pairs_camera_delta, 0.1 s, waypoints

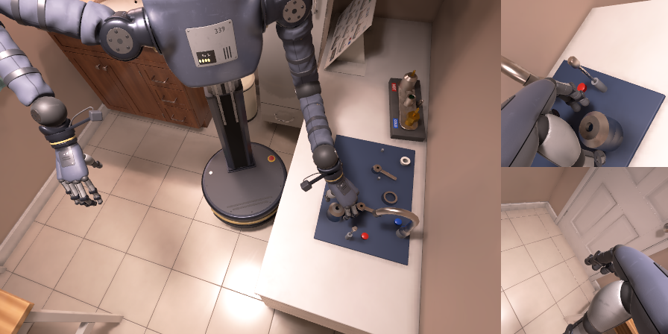R -435 45 807, 8 48 87, 21 85 -49, 96, tips 15 -12 123, 21 106 124, 4 106 125, -13 107 122, -28 104 102. L 297 137 964, 8 48 87, -67 -62 41, 67, tips 15 -6 124, 24 -88 126, 6 -88 125, -10 -40 66, -22 -39 59. Base. Camera 1011, -8 -48 -87

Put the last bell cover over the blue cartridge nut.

R: position x=+0 y=+0 z=+1 thumb thumb_x=+0 thumb_y=+0 thumb_z=+0 | L: position x=+1 y=+10 z=+18 rotation rx=-0.1 ry=+0.0 rz=+0.0 grip=+1 thumb thumb_x=+0 thumb_y=+0 thumb_z=+0 index index_x=+0 index_y=+0 index_z=+0 middle middle_x=+0 middle_y=+0 middle_z=+0 ring ring_x=+0 ring_y=+0 ring_z=-1 little little_x=+0 little_y=+0 little_z=+0 | base forward=+0 left=+0 turn_left=+0.1
